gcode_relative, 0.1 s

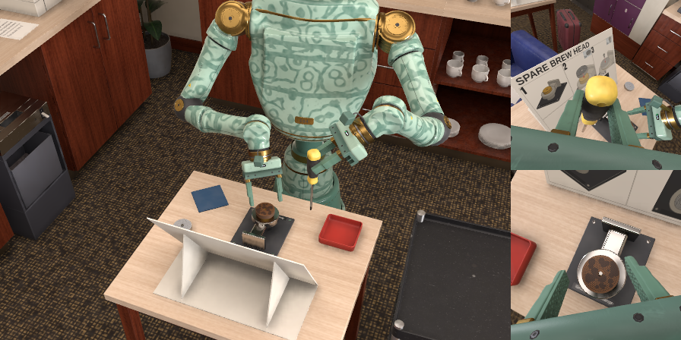R 412 -69 119, 47 22 -86, 42 -91 0, 75. L 542 85 399, 34 -75 -56, -91 -42 2, 32. Base. Camera 1627 203 1342, -73 -18 -66, -22 97 -2

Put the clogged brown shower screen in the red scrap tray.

T1 G91 G1 X-0.1 Y0.1 Z-2.5
T2 G91 G1 X0.0 Y0.0 Z0.0 A0.0 B0.0 C0.0 S0.4
